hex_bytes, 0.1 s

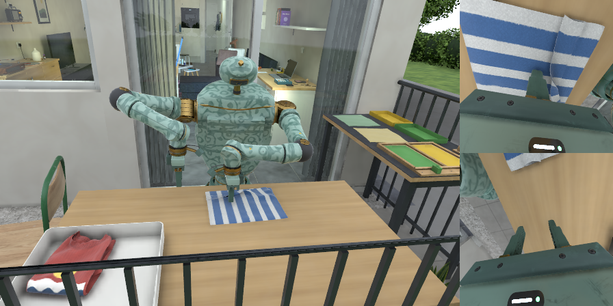R -181 597 980, -1 100 0, 12 0 -99, 49. L 31 663 956, 1 100 -3, -12 4 99, 0. Base. Camera 1461, 2 43 90, 100 -4 0

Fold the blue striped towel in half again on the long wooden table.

8008008008008008008EF7FF800814800800800FFF800800800
